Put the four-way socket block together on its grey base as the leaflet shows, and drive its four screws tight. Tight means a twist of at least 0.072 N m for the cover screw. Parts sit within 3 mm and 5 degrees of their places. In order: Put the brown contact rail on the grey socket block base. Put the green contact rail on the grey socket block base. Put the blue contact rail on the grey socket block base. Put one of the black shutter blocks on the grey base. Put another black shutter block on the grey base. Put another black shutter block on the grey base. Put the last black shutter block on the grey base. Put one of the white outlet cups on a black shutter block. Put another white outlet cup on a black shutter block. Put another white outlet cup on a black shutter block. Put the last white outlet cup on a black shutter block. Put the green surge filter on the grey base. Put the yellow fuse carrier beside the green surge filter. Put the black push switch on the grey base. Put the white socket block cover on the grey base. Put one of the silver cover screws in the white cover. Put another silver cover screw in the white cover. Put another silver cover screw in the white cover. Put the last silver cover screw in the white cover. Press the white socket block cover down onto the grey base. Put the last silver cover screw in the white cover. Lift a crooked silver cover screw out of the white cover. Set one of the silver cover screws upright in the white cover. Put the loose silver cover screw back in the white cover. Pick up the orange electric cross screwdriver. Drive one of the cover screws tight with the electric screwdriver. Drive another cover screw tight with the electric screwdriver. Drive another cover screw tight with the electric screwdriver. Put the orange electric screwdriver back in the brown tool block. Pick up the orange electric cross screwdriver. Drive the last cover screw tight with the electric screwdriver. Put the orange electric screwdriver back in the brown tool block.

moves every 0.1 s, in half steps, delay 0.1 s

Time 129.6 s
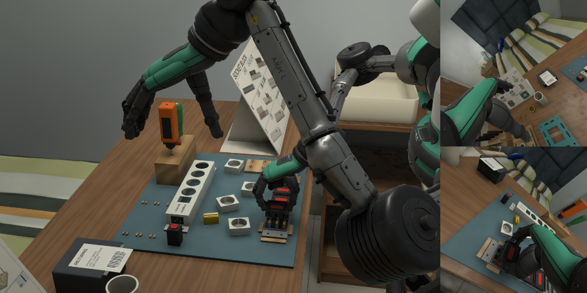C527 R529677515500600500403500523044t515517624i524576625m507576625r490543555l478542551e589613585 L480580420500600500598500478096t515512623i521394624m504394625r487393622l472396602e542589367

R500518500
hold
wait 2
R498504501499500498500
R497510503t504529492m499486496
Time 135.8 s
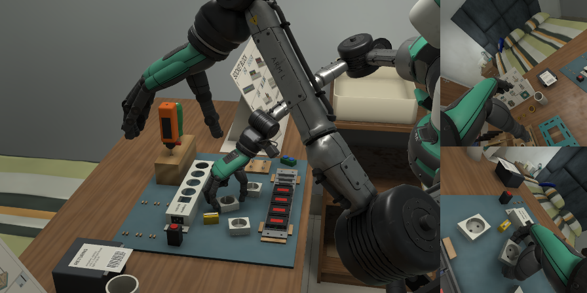C527 R499687538499600500404499471058t515510624i524583625m506583625r490541566l478539560e590608587 L480580420500600500598500478096t515512623i521394624m504394625r487393622l472396602e542590367

Rt500505500i500495500m500495500
Rt500504500i500495500m500495500
Rt500499500i500495500m500495500
Rt500505500i499498500m500498500
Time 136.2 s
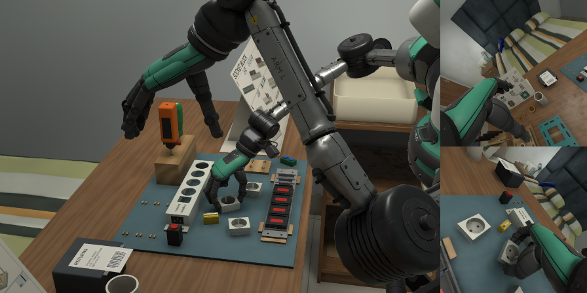C527 R499687538499600500404499471048t515514624i524577625m506577625r490541566l478539560e590608587 L480580420500600500598500479096t515512623i521394624m504394625r487393622l472396602e542590367

Rt501518497i499494499m500494498r500500497l501501498
Rt502529494i499490498m499490497
Rt502529493i499487497m499488496r500500497l501500497
Rt502530493i499484497m499485496r500500497l500500498
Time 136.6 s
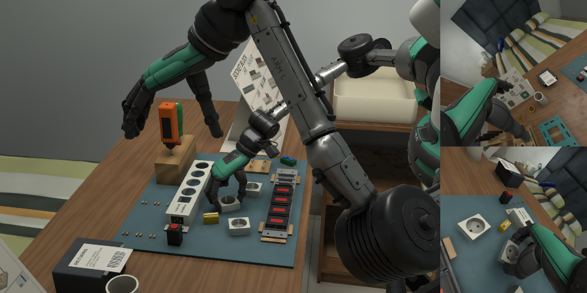C527 R499687538499600500404499471045t515516624i524576625m506576625r490541564l479540558e590608587 L480580420500600500598500479096t515512623i521394624m504394625r487393622l472396602e542590367

Rt502529493l500500498
Rr500500497l500500498
Rl501501498
Ri498485497r500501497l501501498
hold
R500490500t502530492r500501497l500500498
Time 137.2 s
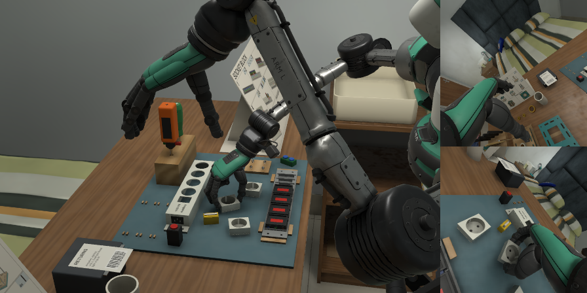C527 R499687538499600500404499471044t515516624i524575625m506575625r490541559l479540554e590608587 L480580420500600500598500479096t515512623i521394624m504394625r487393622l472396602e542590367

R500476500
R511466504500504500500
R529466510500512500500r500501499l500501499
R552470516500520500500
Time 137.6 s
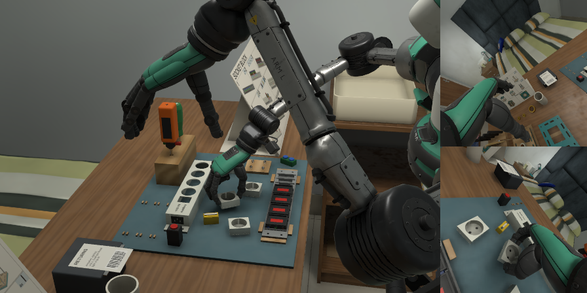C527 R500683539499600500404499472044t515517624i523576625m506576625r490542557l479541552e591606588 L480580420500600500598500479096t515512623i521394624m504394625r487393622l472396602e542590367

R572472524500528500500
R585470528500534500500
R592468530499538498500
R594472529500538497500
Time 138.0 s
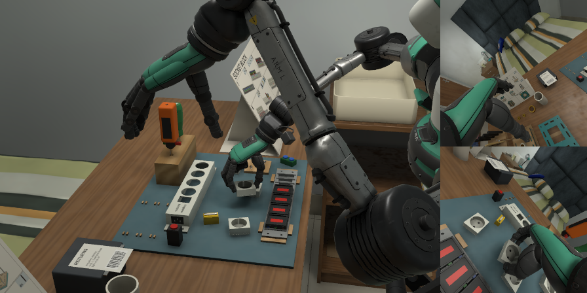C527 R513677543499600500401499489044t515517624i523576625m506576625r490542556l478542551e604604593 L480580421500600500598500478096t515512623i521394624m504394625r487393622l472396602e542590367

R590474530502536499500
R580478525502532499500
R566486521500528497500
R544500513500518497500
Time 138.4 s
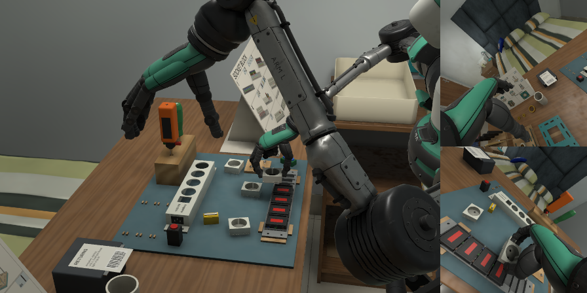C527 R531672548499600500401499515044t515517624i523576625m506576625r490542556l478542551e620601595 L480580420500600500598500478096t515512623i521394624m504394625r487393622l472396602e542590367

R521520506
R504526502500502500500
R500518500
hold
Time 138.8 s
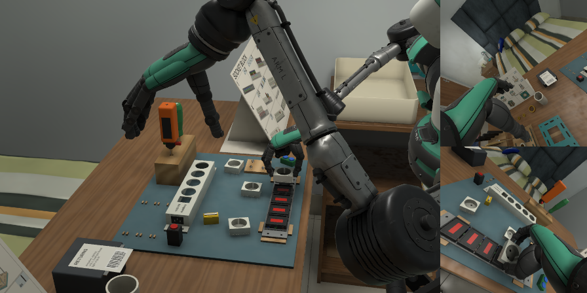C527 R536674550500600500403499523044t515517624i523576625m506576625r490542556l478542551e624600595 L480580420500600500598500479096t515512623i521394624m504394625r487393622l472396602e542590367

hold
hold
R500504500
R498512501
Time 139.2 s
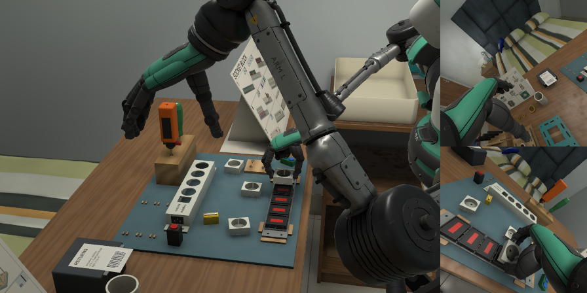C527 R537675550499600500403499523044t515517624i523576625m506576625r490542556l478542551e624600595 L480579420500600500598500478096t515512623i521394624m504394625r487393622l472396602e542590367

R500522500
R500528500
R500526500
R500522500
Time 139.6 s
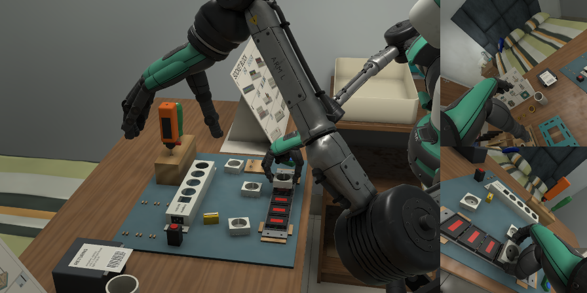C527 R536678550500600500403499523044t515517624i523576625m506576625r490542556l478542551e623602595 L480580421500600500598500479096t515512623i521394624m504394625r487393622l472396602e542590367

R500512500
hold
hold
hold
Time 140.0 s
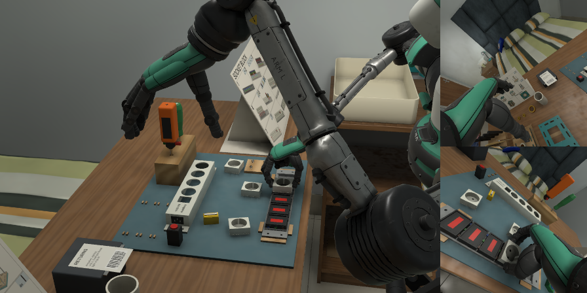C527 R536681550500600500403499523044t515517624i523576625m506576625r490542556l478542551e622602595 L480580420500600500598500479096t515512623i521394624m504394625r487393622l472396602e542590367

Rt500515498i500492499m500492498
Rt500501500i500499500m500499500
Rt500499500i500501500m500501500
Rt500499500i500502500m500502500
Rt500499500i500502500m500502500
Rt500498500i500503500m500503500
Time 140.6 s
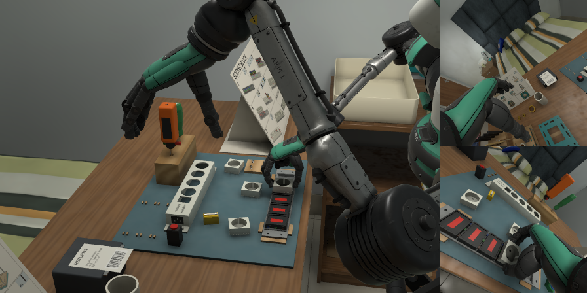C527 R536681550500600500403499523049t515514625i524578626m506578626r490542556l478542551e622602595 L480580420500600500598500479096t515512623i521394624m504394625r487393622l472396602e542590367

Rt500494500i500507500m500507500r500500503l500499501
Rt500495500i500505500m500505500r500499504l500498505
Rt500498500r500497505l500499504
Rr500499505l500499502
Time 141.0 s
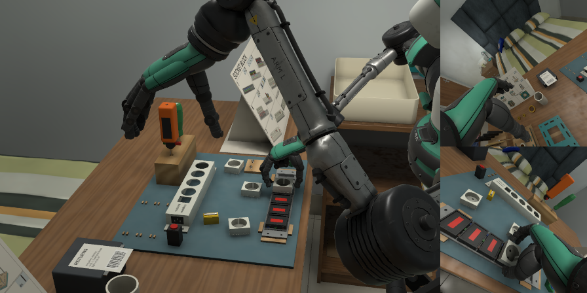C527 R536681550499600500403499523060t515509625i524584626m506584626r490541560l478540554e622602595 L480580420500600500598500479096t515512623i521394624m504394625r487393622l472396602e542590367

R500492500r500500504l500500502
R500478500r500501503
R494464492500498500500r500500502
R482456476499494498500r500500502l501500502
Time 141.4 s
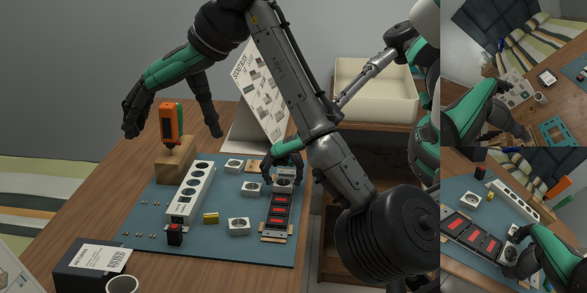C527 R536679550500600500403500523059t515509625i524584626m506584626r490541564l478540557e623602595 L480580421500600500598500479096t515512623i521394624m504394625r487393622l472396602e542590367

R463458452499488498500e452500498
R447474432500486500500e418508492
R432488418500482500500l500500501
R427500412500482500500
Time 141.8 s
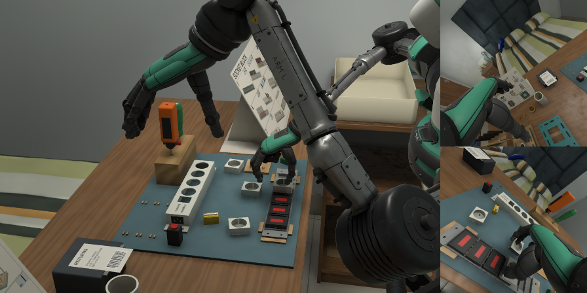C527 R528672540500600500401500515059t515509625i524584626m506584626r490541566l479540558e614602595 L480579421500600500598500479096t515512623i521394624m504394625r487393622l472396602e542590367

R426506411500482500500l500499501
R429512411500482500500
R437518417500482500500e409518453
R444526429498484501500e426516455
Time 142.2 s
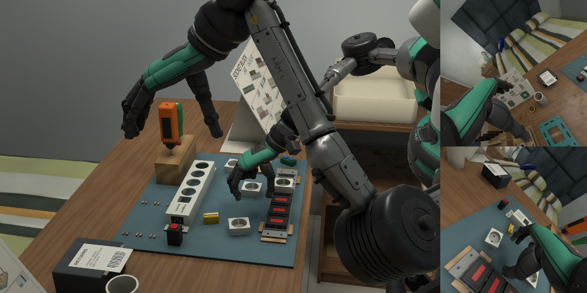C527 R513674522501600500400501502059t515509625i524584626m506584626r490541566l479539560e592607588 L480580421500600500598500479096t515512623i521394624m504394625r487393622l472396602e542590367

R458532449500488503500
R476534471
R491528486
hold
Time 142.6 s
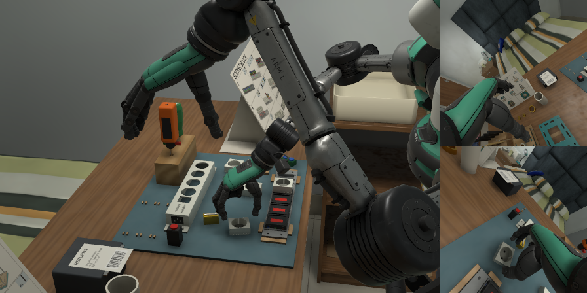C527 R505680513500600500400501495059t515509625i524584626m506584626r490541566l479539560e580610581 L480580420500600500598500479096t515512623i521394624m504394625r487393622l472396602e542590367

hold
hold
hold
R500512503
R501522502
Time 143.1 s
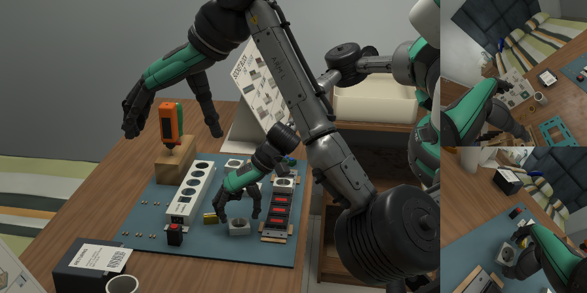C527 R505681513500600500400500495059t515509625i524584626m506584626r490541566l479539560e580611580 L480580420500600500598500479096t515512623i521394624m504394625r487393622l472396602e542590367

R501530502
R500526500
R500516500
hold
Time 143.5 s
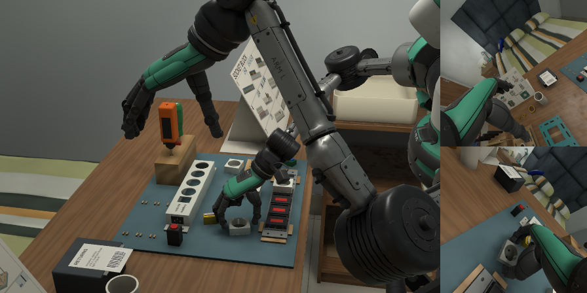C527 R505686513500600500400500495059t515509625i524584626m506584626r490541566l479539560e580614579 L480580420500600500598500479096t515512623i521394624m504394625r487393622l472396602e542590367

hold
Rt500502500i500497500m500497500
R500500500t500505500i500495500m500495500
Rm500495500
Rt500504500i500495500m500495500
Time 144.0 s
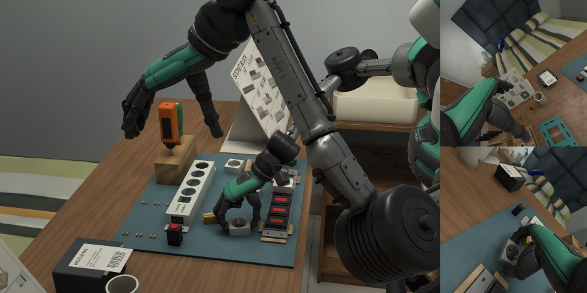C527 R505687513500600500400500495052t515512625i524580626m506580626r490541566l479539560e580614579 L480580420500600500598500479096t515512623i521394624m504394625r487393622l472396602e542590367

Rt500504500i500495500m500494500
Rt500504500i500495500m500494500
Ri500498499m500498499
Rt501516498i499494499m500494498r500500498l500501498
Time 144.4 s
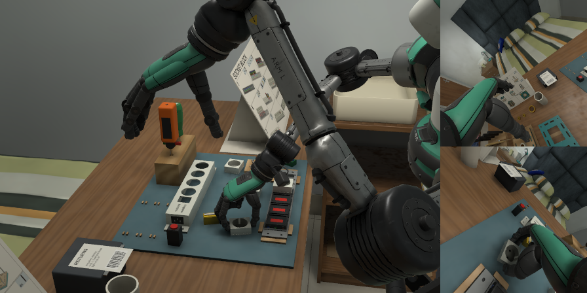C527 R505687513500600500400500495047t515514625i524576626m506576626r490541566l479539560e580614579 L480580420500600500598500479096t515512623i521394624m504394625r487393622l472396602e542590367

Rt502527494i499489498m500489496r500500497l501500497
Rt503530493i499487498m500487496l501501497
Rt502530492i499484497m500484495r500500497l501501497
Rt502529493r499500497
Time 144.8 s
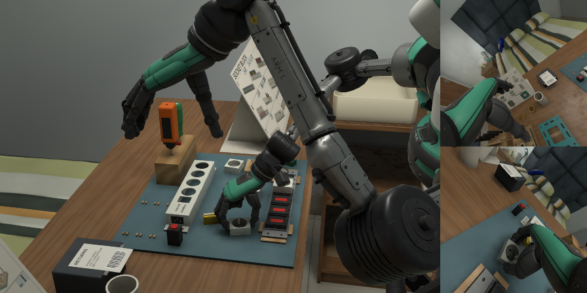C527 R505687513500600500400500495044t515517624i524576625m506576625r491541563l479540556e580614579 L480580420500600500598500479096t515512623i521394624m504394625r487393622l472396602e542590367

Rl500500498
Rr500500497l500500498
hold
Rr500501497l500501498
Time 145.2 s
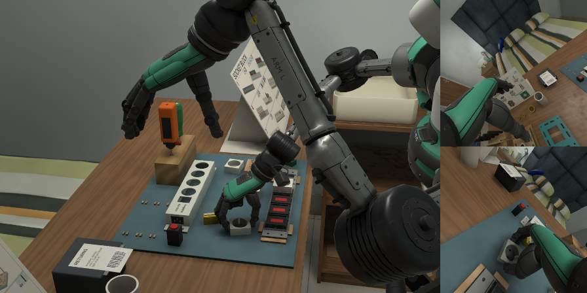C527 R505687513500600500400500495044t515516625i524575625m507575625r490540560l479540554e580614579 L480580420500600500598500479096t515512623i521394624m504394625r487393622l472396602e542590367

R500490500
R500474500
R512462511500502500500r500501498l500501499
R533464530500508500500e530476527
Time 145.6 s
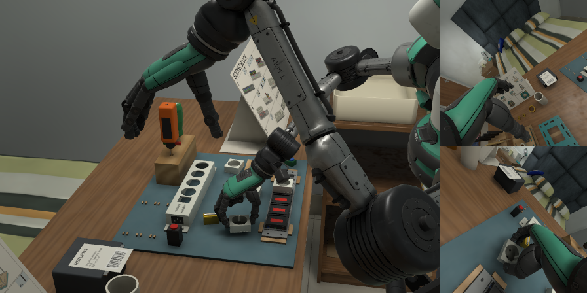C527 R505684513500600500400500495044t515516625i524575625m507575625r490541557l478541552e580613580 L480580420500600500598500479096t515512623i521394624m504394625r487393622l472396602e542590367

R555466551500516500500
R572464568500522500500
R584464576500524497500
R587464581500524497500
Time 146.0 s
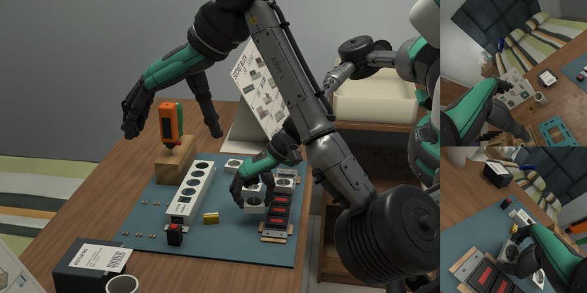C527 R517677523499600500400499507044t515516625i524575625m507575625r490542556l478542551e590609587 L480580420500600500598500478096t515512623i521394624m504394625r487393622l472396602e542590367

R578468573502522499500
R567476562500520500500
R547496541502514499500
R523518522500508497500
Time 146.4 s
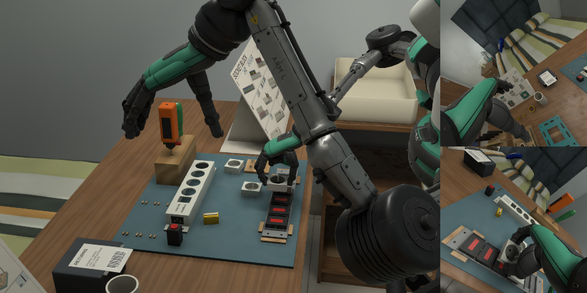C527 R532671537499600500402499522044t515516625i524575625m507575625r490542556l478542551e610604594 L480580421500600500598500478096t515512623i521394624m504394625r487393622l472396602e542590367

R506526508
R500516500
hold
R500500500
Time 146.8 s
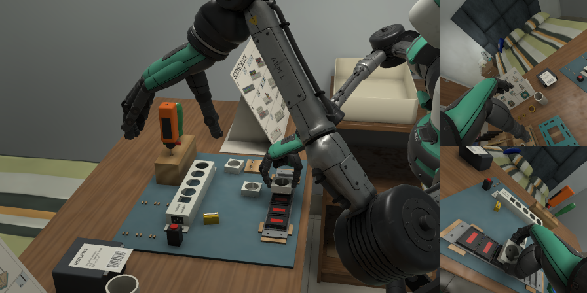C527 R534675538501600500403500523044t515516625i524575625m507575625r490542556l478542551e613604594 L480580421500600500598500479096t515512623i521394624m504394625r487393622l472396602e542590367

hold
R500500500
R500504500t503530492r499501500
R499510498497500500500
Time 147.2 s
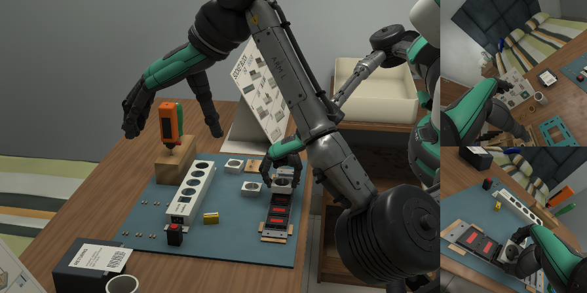C527 R534675538500600500403500523044t515516625i524575625m507575625r490542556l478542551e613604594 L480579421500600500598500478096t515512623i521394624m504394625r487393622l472396602e542590367

R499520498
R500528500
R501528502
R500524500
